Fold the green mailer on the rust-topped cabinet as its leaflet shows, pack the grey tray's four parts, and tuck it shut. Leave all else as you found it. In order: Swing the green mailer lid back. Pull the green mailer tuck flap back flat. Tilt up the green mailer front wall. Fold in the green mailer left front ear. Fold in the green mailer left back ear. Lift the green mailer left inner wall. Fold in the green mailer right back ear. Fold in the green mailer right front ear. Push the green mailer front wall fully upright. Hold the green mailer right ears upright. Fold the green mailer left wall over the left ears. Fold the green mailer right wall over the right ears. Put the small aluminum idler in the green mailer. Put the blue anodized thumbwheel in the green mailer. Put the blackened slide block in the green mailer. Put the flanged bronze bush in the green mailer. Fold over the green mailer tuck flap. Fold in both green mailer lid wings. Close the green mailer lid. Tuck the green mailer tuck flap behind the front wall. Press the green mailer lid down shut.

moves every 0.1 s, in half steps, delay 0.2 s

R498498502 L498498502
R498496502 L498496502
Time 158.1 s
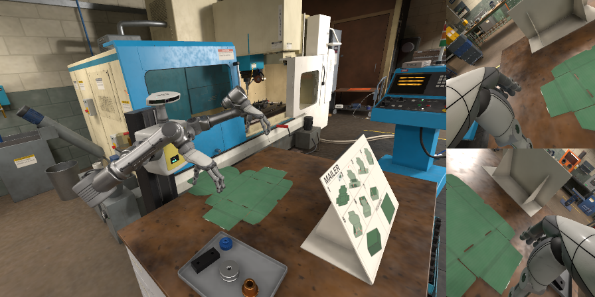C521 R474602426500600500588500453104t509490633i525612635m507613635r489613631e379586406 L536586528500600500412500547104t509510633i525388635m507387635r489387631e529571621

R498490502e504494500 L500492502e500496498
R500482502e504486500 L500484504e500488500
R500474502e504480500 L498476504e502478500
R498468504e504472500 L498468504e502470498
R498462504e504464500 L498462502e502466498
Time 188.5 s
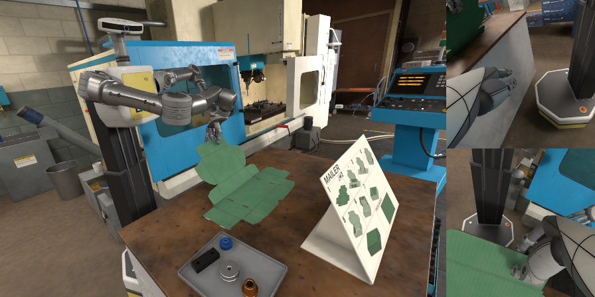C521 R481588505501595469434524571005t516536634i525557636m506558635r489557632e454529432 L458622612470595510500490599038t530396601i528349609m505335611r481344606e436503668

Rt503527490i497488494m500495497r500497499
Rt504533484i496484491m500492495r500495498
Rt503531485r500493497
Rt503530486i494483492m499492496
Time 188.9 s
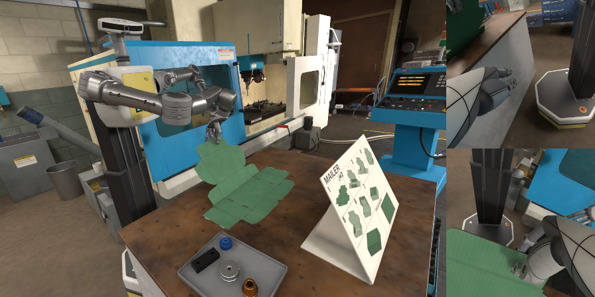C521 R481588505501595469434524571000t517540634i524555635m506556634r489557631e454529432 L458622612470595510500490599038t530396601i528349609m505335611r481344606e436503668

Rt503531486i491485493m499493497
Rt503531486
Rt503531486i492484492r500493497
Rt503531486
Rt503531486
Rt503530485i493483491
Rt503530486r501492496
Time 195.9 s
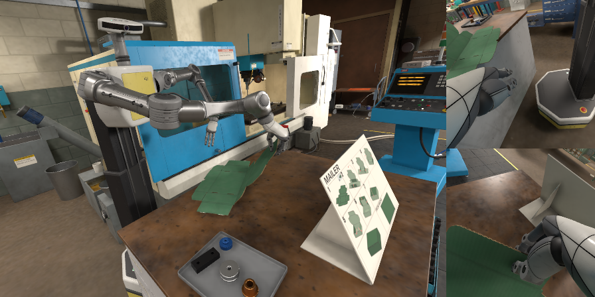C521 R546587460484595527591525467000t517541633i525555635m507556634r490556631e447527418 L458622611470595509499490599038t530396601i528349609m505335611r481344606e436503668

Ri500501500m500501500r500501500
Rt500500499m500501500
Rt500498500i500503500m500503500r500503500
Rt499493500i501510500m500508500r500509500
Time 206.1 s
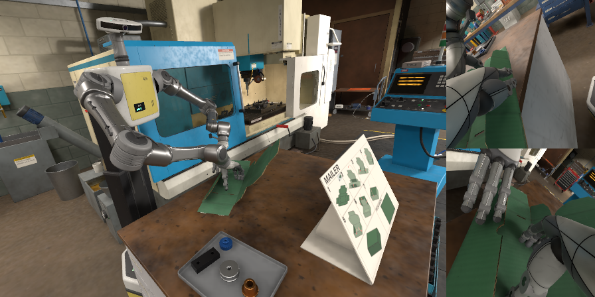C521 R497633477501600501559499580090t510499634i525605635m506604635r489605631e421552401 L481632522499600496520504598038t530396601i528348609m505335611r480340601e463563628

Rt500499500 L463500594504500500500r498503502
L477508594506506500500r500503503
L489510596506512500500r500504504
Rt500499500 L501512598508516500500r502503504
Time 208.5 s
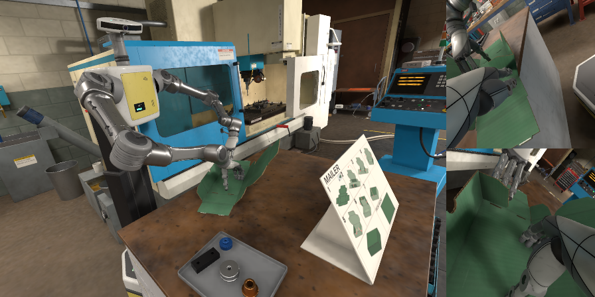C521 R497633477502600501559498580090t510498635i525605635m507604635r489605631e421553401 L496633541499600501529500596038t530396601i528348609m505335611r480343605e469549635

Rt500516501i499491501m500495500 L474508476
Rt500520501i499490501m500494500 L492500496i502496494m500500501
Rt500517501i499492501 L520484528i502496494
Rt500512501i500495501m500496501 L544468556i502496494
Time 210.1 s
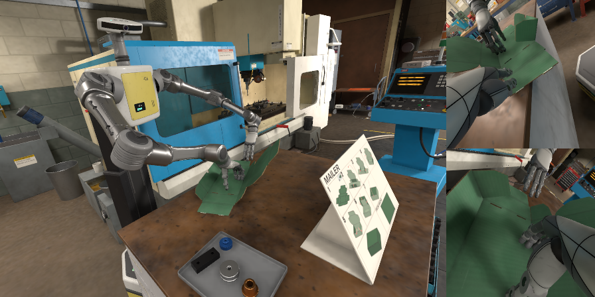C521 R497633477501600500559499581084t511501634i525603635m506601635r489605631e421552401 L530634558499600499529501596038t530396601i528349609m505334610r481343606e477547626

L530514432e527514414
L495508420
L466500448
L450490488
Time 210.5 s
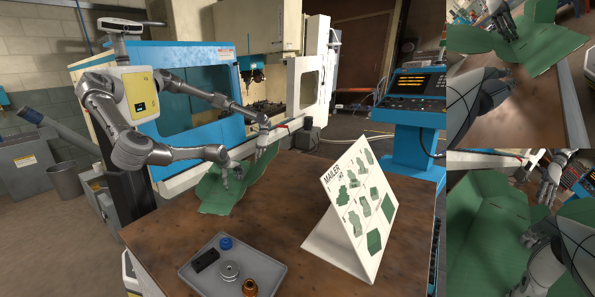C521 R497633477501600500559499581084t510501634i525603635m507600635r489605631e421552401 L544637550499600499529501596038t530396601i528348609m505334610r481343606e484551606

L444486514
L442486516
L444484504i502496495
Ri500501500 L446478490i502496494e490484536
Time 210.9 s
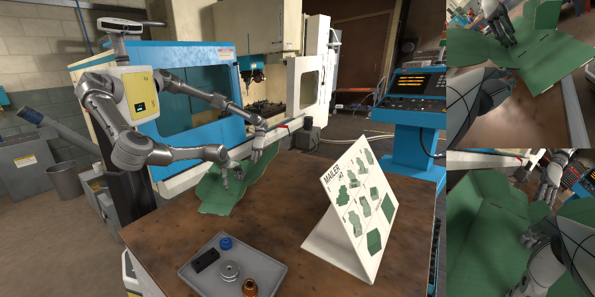C521 R497633477501600500559499581084t511502634i525603635m507601635r489605631e421552401 L535637543500600501529499596038t530396601i528348609m505334610r481343606e482551613

L448478478i502496494
L450482472i502496493
L456488462i501497495m501499498
L466494454i500499499m502499498
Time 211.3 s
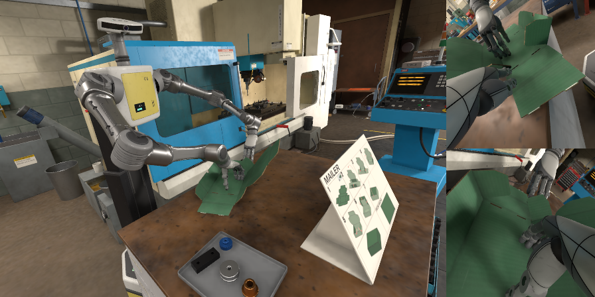C521 R497633477501600500559499581085t511502634i525604635m506601635r489605631e421552401 L524633542500600501529499596038t530396601i528347608m504335611r481343606e479548622

L478502446m502498497
L488508444m501498498
L498514446i500499498r500499498
L504516454i500499498r499499498
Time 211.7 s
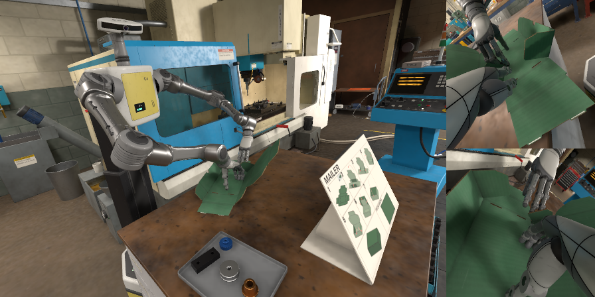C521 R497633477501600500559499581085t511501634i525604635m506601635r489605631e421552401 L518632535500600501529499596038t530396601i529347607m505336611r481343606e479549620

L504512474i500499499r499500499
Li500500499m499501501
L500500498i500499499r499501501
Li500498498
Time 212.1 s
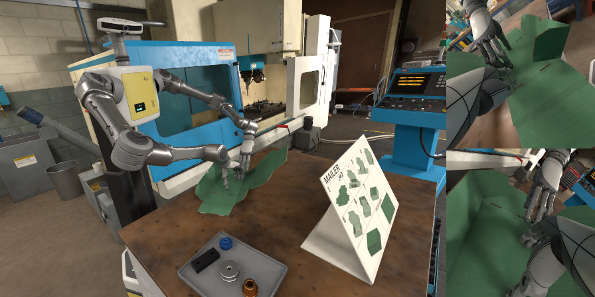C521 R497633477501600500559499581085t511502634i525604635m507601635r489605631e421552401 L518635524499600501529500596039t530396601i529347608m505334609r481343604e481552613

Lr499501502
Lr499501502
Lr499500501
L498498502
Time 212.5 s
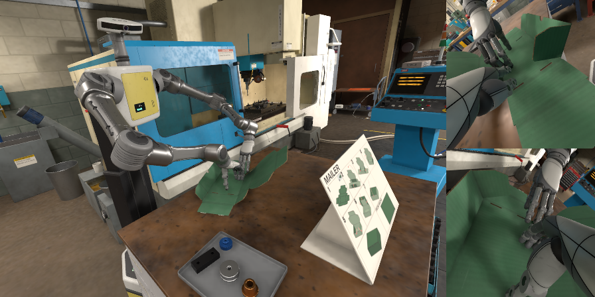C521 R497633477501600500559499581085t511502634i525604635m506601635r489605631e421552401 L518635524500600500529500596040t530396601i529345605m504335610r481344605e481553613

L498480530r499501500
L496458566r500503503e492462558
L485462594r500501501e479456580
L469482602496500502500r500499498
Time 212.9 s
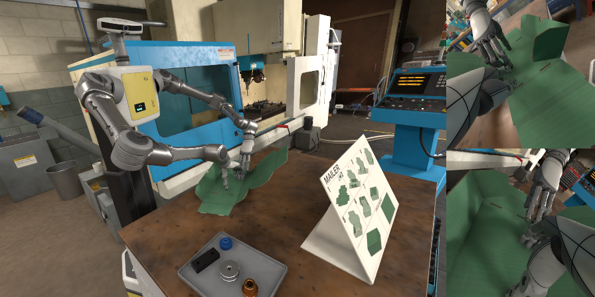C521 R497633477501600500559499581085t511502634i525604635m507601635r489605631e421552401 L518634526500600500529500596040t530396601i529345605m504335610r481344606e480552615

L457500600494496502500r500498498
L453506592494492502500
L447510578492482502500
L442514562490472502500
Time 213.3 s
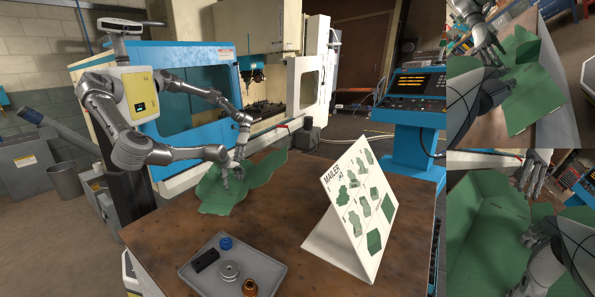C521 R497633477501600500559499581085t511502634i525604635m506601635r489605631e421552401 L512629546500600498528502596040t530396601i529345605m504335610r480344606e473544633

L436516552490464500500
L436514548490462500500
L436514550488464500500
L436516550488464498500
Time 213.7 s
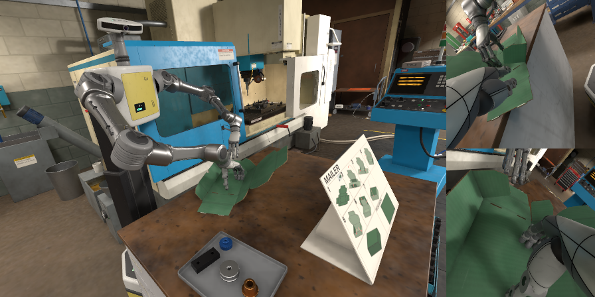C521 R497633477501600500559499581085t511501634i525604635m506601635r489605631e421552401 L501631560500600491510509599040t530396601i529345605m504335610r481343605e459541649

L434516548488462498500
L434516546488464498500
L434516546488464498500
L436518546488464498500
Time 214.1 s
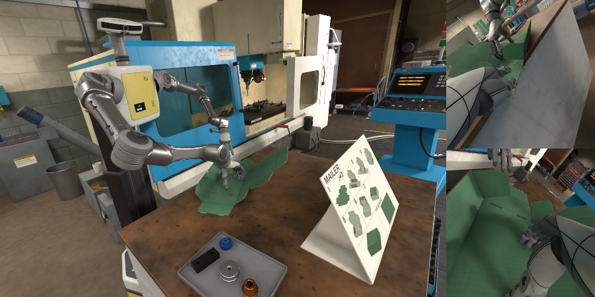C521 R497633477501600500559499581085t511501634i525604635m506601635r489605631e421552401 L488634570504599484483517597040t530396601i529345605m504335610r481343605e442538661

L456544530492472498500
L484574506496486498500
L502564492
L504528494
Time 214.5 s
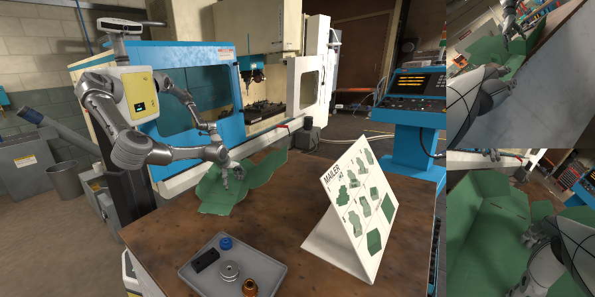C521 R497633477501600500559499581085t510501634i525604635m506601635r489605631e421552401 L476639579509597477461525588040t530396601i529345605m504335610r481343605e415547666

hold
hold
hold
hold
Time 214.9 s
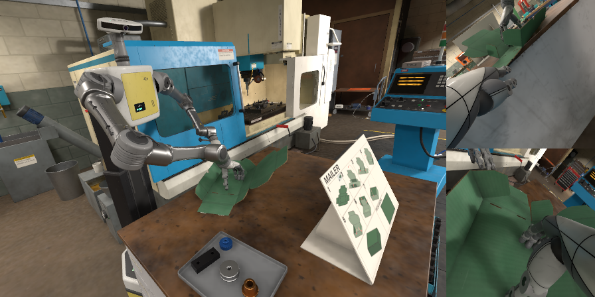C521 R497633477501600500559499580086t510500634i525604635m506601634r489605631e421552401 L476648578510597477459526588040t530396601i529345605m504335610r481343605e415553664

hold
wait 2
L508520476500498500500
L520538454500496498500
L528530444
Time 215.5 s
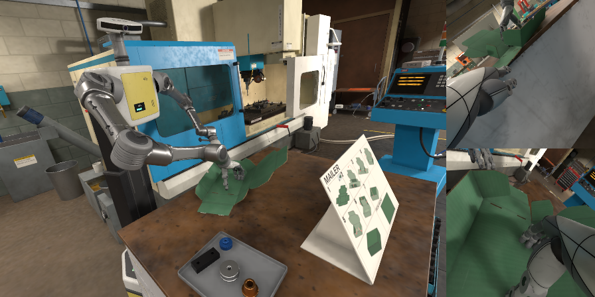C521 R497633477501600500559499580086t510500634i525604635m506601634r489605631e421552401 L476648578510597477459525588040t530396601i529345605m504335610r481343605e415553664

L532504448
L526468466502504500500
L520440484504512500500
L526428490506524502500m500499499
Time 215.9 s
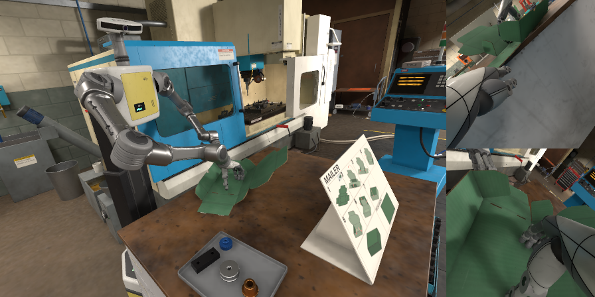C521 R497633477501600500559499580086t510500634i525604635m506601634r489605631e421552401 L481653568511597477458526587040t530396601i529345605m504335610r481343605e415566656

L538432488506534504500e640392513
L546438482506536504500e656382493
L546444478506538502500i500504504e642394475
L546446474506538502500i500499498e612426465
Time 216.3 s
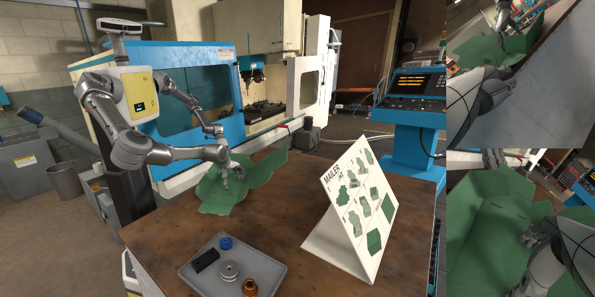C521 R497633477501600500559499580086t510500634i525604635m506601634r489605631e421552401 L487640565507598479472522594040t530396601i529345605m505335610r481343605e433553659

L544446466506538502500i500500499e582462461
L542456456504540502500i500495494
L542466448500540502500
L538474442500536504500m500498497
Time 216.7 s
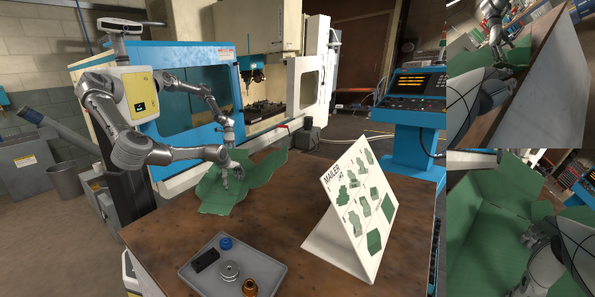C521 R497633477501600500560499580087t510500634i525604635m506601634r489605631e421553401 L496631561502598482495518598037t530396601i529349610m505336612r481343605e456537653

L532478438500532502500i500501500m500497497
L510484430500520502500i500501500
L490490430i500501500
L486496452i501495494m499498497
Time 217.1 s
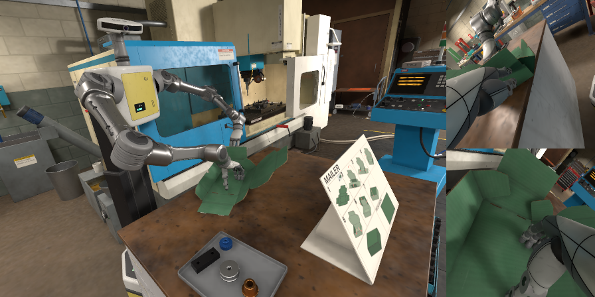C521 R497633477501600500559499580086t510500634i525604635m506601634r489605631e421553401 L505625550496599483524517596038t530396601i528348609m505335611r481343605e467541642

L494496486i501494493
L508486530e496482514
L518474562500500498500m499499499e488468530
L522468570498500494500m499500500e482464538
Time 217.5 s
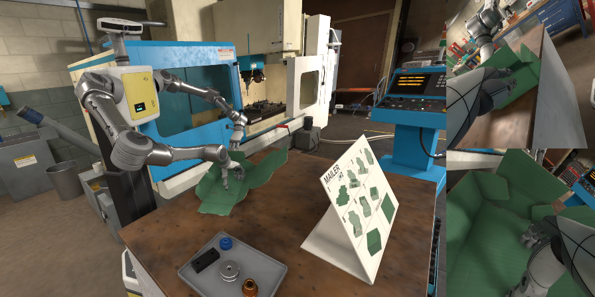C521 R497633477501600500559499580086t510500634i525604635m506601634r489605631e421553401 L504623540495599484527517595038t530396601i528349609m505333609r481343605e470544637

L520466560496500488500i500501500m499501501
L518466548494500480500m500501501
L516466536494500474500i500496495
L508480520496500482500m501500501
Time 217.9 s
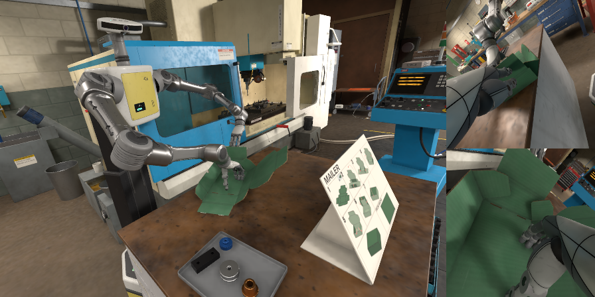C521 R497633477501600500559499580086t510500634i525604635m506601634r489605631e421552401 L508617553500598482528517594038t530396601i528349609m504333609r481343605e466536645

L502492506
hold
Li500501500
R494512496
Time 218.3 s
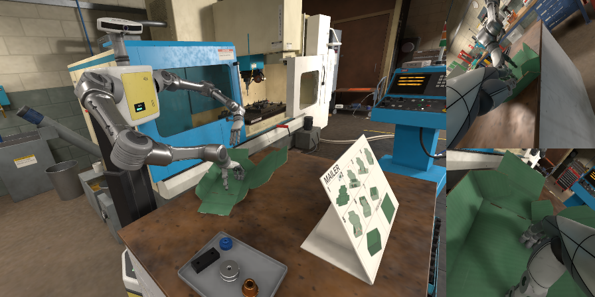C521 R497633477501600500559499580086t510500634i525604635m506601634r489605631e421552401 L510613558512597479530517594039t530396601i528348608m505333610r481343605e462532650

R494492496 Li501497496
R494466496 L498498498
R494428500t500498500m500501500e510454480 L494496492
R490404500e510438472 L490490484502498500500
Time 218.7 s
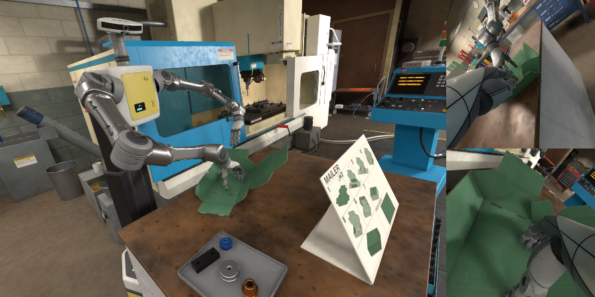C521 R496632477500600500559500580088t510500634i525604635m506603635r489605631e421552401 L511613558512597479530517594037t530396601i528351611m505334610r481343605e462532650

R484398492500498500500 L482484466504494500500
R476408476500496498500 L478478450506490502500
R464428450498494496500 L476476440506488502500
R452448426496492494500 L476476438506490502500
